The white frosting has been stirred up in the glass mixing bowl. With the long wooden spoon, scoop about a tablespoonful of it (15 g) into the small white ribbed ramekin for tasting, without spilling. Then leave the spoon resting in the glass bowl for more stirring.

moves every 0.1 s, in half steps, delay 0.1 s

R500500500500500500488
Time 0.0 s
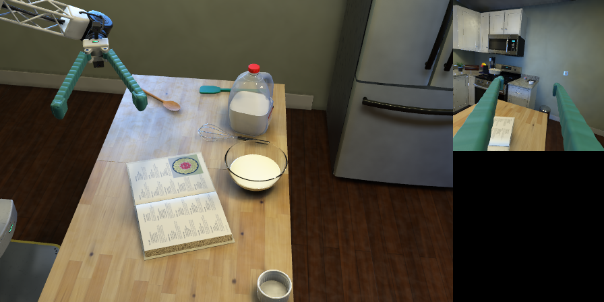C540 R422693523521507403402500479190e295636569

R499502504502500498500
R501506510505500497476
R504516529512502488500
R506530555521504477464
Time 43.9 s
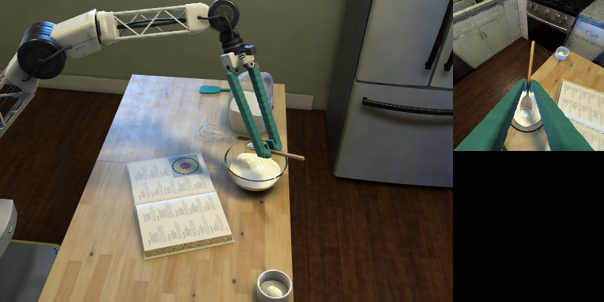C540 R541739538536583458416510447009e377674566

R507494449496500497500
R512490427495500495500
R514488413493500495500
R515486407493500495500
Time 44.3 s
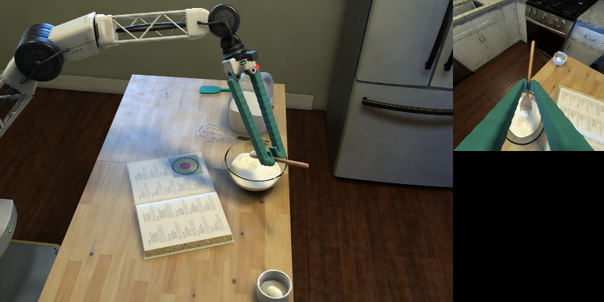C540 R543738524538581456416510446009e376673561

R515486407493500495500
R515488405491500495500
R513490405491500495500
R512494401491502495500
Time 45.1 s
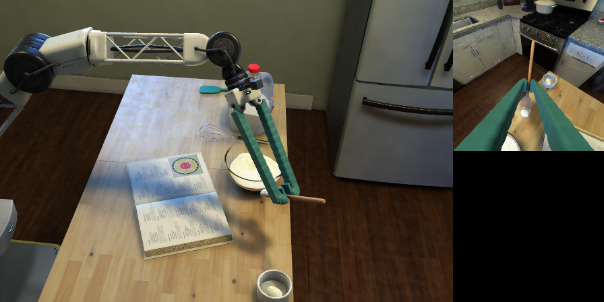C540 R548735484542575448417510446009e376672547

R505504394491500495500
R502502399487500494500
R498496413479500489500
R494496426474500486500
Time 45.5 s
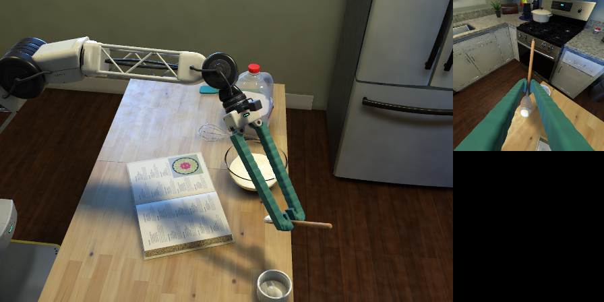C540 R548736461545569443417509445009e374672538

R493494436472500484500
R492496440472500484500
R490500440472500486500
R490500442472502486500
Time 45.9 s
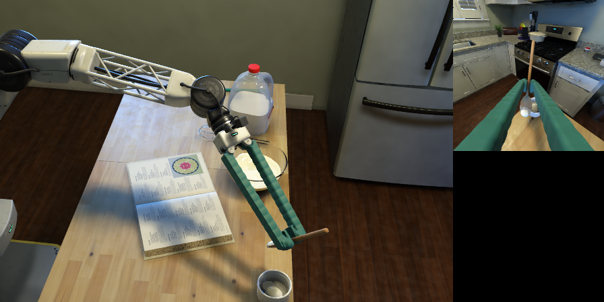C540 R547735447552551431418507443009e366666537

R492504444474502486500
R493506451476502486500
R493502465481500489500
R497502479489500494500
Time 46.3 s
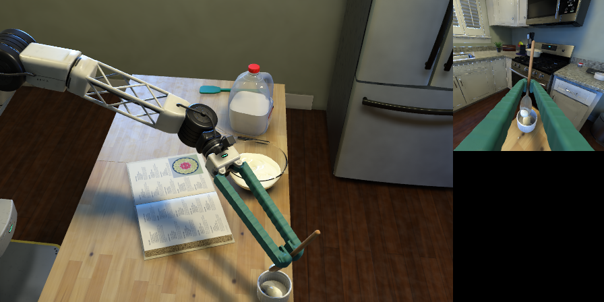C540 R545736435556533424418505442009e364665536

R497500490494500497500
hold
hold
R500500502
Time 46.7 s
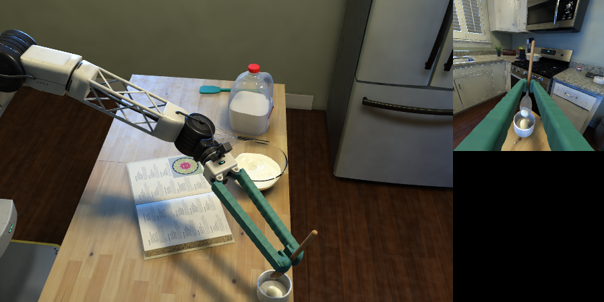C540 R544736433557528423419504442009e365665535

hold
hold
hold
hold
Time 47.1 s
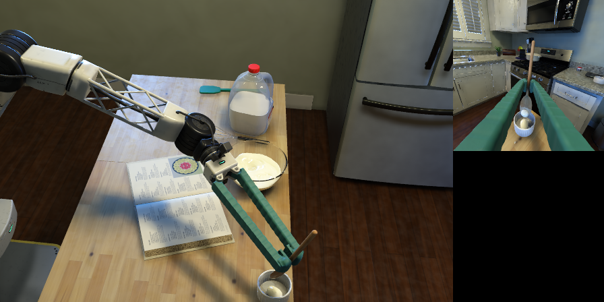C540 R544736433556528422419504442009e365665535

hold
hold
hold
hold
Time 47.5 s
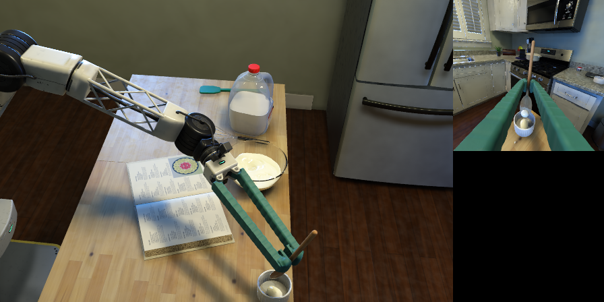C540 R544736433556528423419504442009e365665535

hold
hold
hold
R497506504496500497500
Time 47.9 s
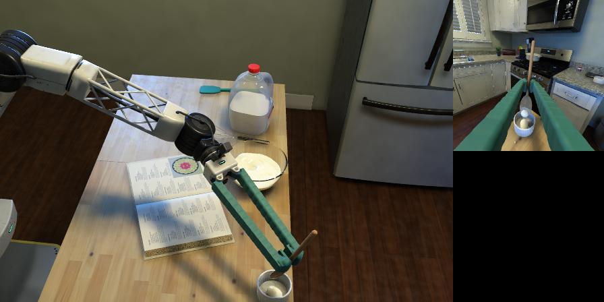C540 R544736433556528423419504442009e365665535

R493512509491500495500
R489520519483502492500
R484526524477502489500
R486530526477502489500
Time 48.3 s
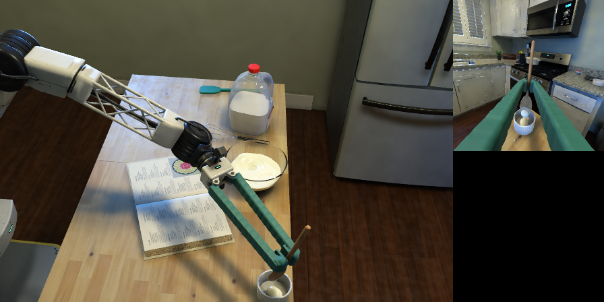C540 R542740437558517420419502442009e367666537

R489526523481502489500
R492522517485502492500
R494522513489502494500
R495520509491500495500
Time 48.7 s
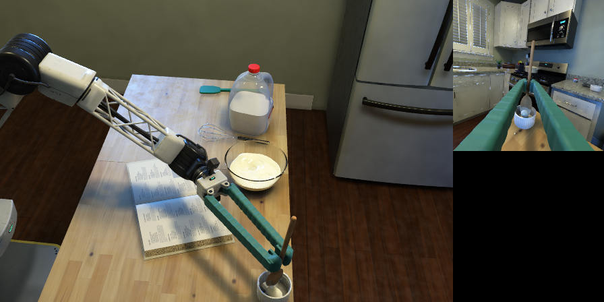C540 R540745441558505419419501442009e371669539

R495512507
R497508504496500497500
R500504500
R505502493
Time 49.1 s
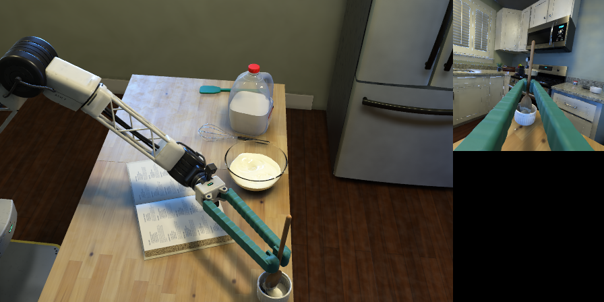C540 R540748442559500419419500441009e374672539

R508500487
R508500483
R508500483
R508498483
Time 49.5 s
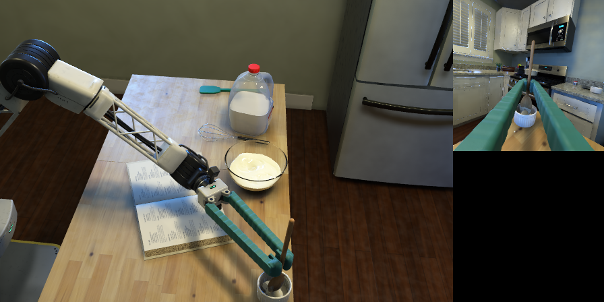C540 R541748439558500419419500442009e376673538

R508498483
R506498485
R506500489
R505498495
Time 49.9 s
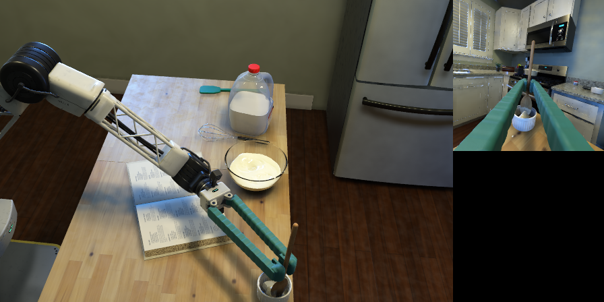C540 R543748436558500419419501442009e377674536

R502494498
R500484498502500502500
R500476498504500503500
R503468496508500503500
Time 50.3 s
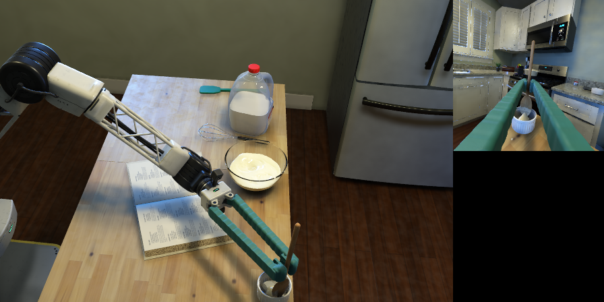C540 R544746435558501419419500442009e376674536

R503466494511500506500
R504464488519500511500
R506462487526500516500
R506468489524498514500
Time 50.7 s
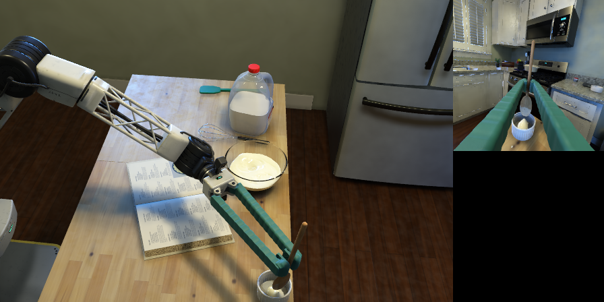C540 R544739433557512419418502443009e371670536

R505478495519496509500
R503490496
hold
hold
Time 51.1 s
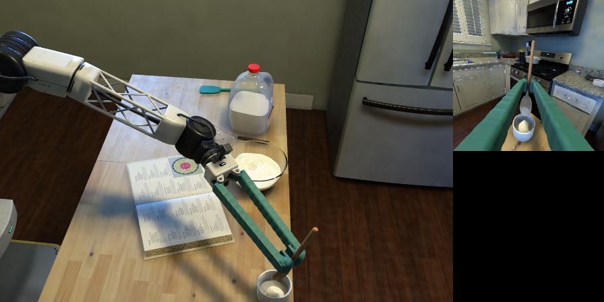C540 R545735432557525422419503442009e366666535

hold
R501500508504502503500
R501498518507502505500
R503496539515500508500
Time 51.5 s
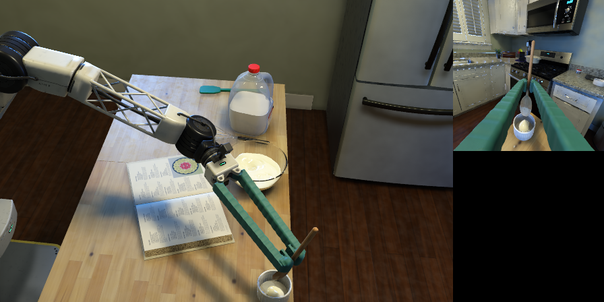C540 R545735433556526422418504442009e366666535

R504494555523500511500
R504494569526500514500
R506496574528500516500
R507496576528498516500
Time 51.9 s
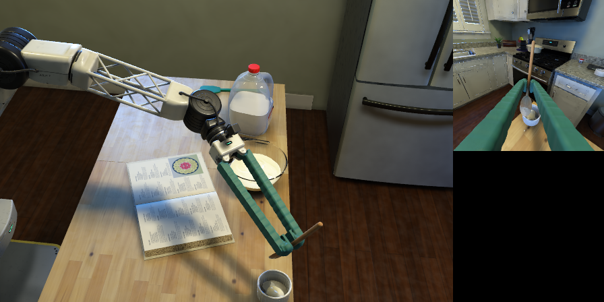C540 R546734445553543427418506444009e365665539

R505500576528498514500
R502502583523498511500
R499500593519500509500
R498496603513500506500
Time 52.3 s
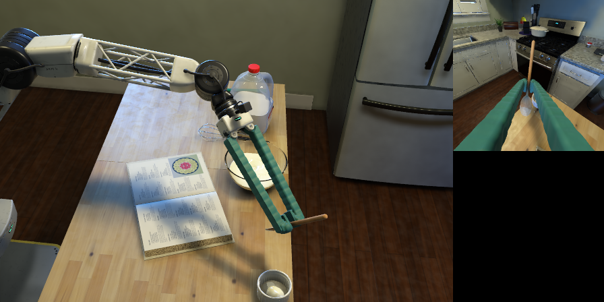C540 R547734466548561437417508444009e368667543

R497496607509500505500
R494496610507500505500
R494498610507500505500
R494498610507500505500
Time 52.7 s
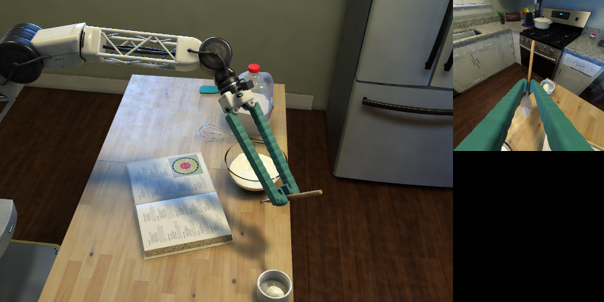C540 R547733486546566440417508445009e369667550

R495502608507500505500
R494510602509502507500
R491522596511504510500
R491534592510504512500
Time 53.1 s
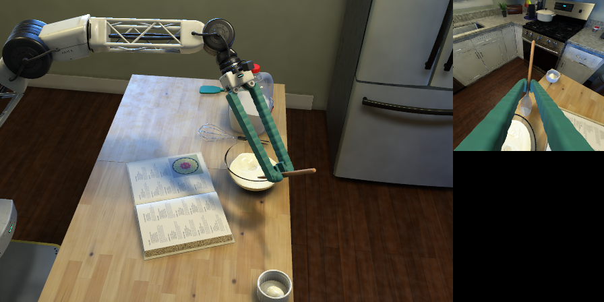C540 R545734509543571444416508446009e371669559

R490536587508506513500
R490540585508506513500
R488542583510506514500
R488544569510504514500
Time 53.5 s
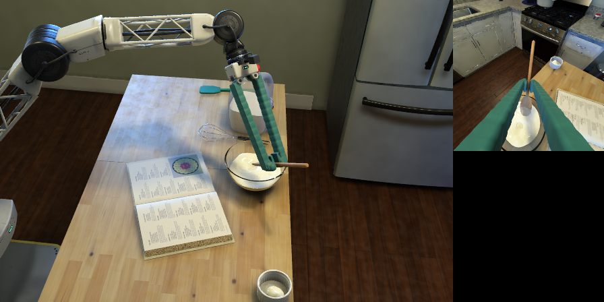C540 R543743530534578447413504450009e381678568

R488550553510502512500
R487554537513502510500
R486552526513500508500
R489550521515500508500
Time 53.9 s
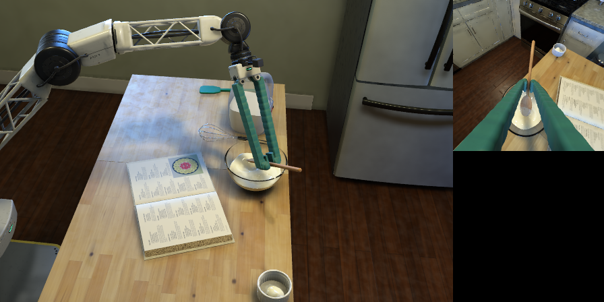C540 R540753539528583452413501451009e385681571

R489544519513500506500
R492538511511500506500
R495530507510500503500
R497522504508500503500
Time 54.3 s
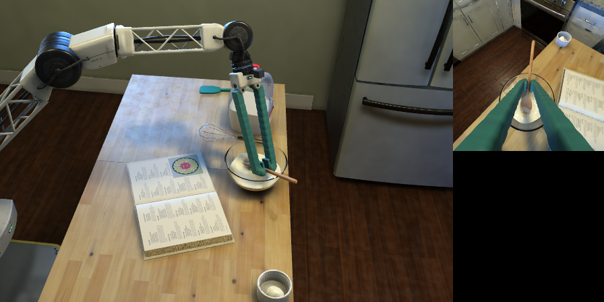C540 R539762542524588459413501451009e386682569

R498510502
R500504500
hold
hold
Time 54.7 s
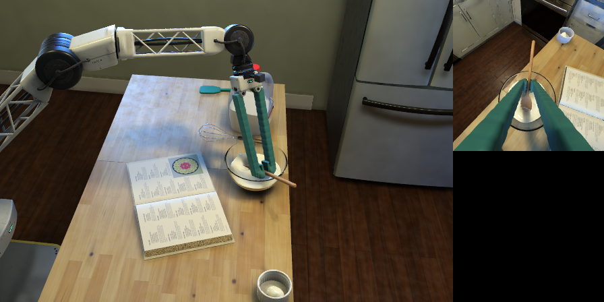C540 R538764543523589461413502451009e387683568

hold
hold
hold
R500502498500500500529
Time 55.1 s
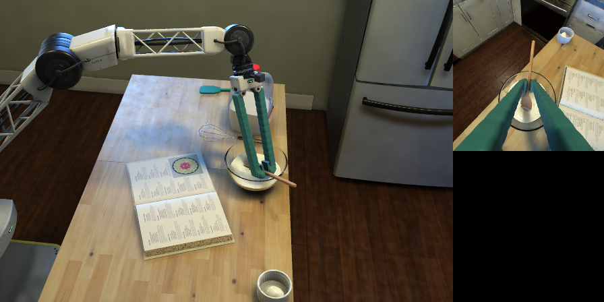C540 R538764543524589461413502451009e386683568

hold
hold
hold
hold
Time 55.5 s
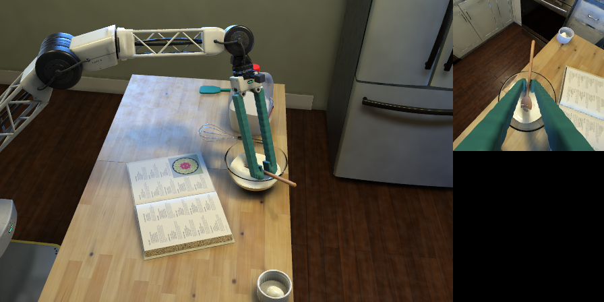C540 R538764542524589461413502451026e386683568

hold
hold
hold
R498496502
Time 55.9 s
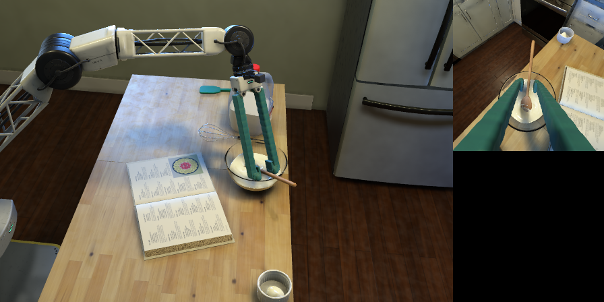C540 R538764542524589461413502451038e386683568

R497490504
R495478509
R490464515
R485452520
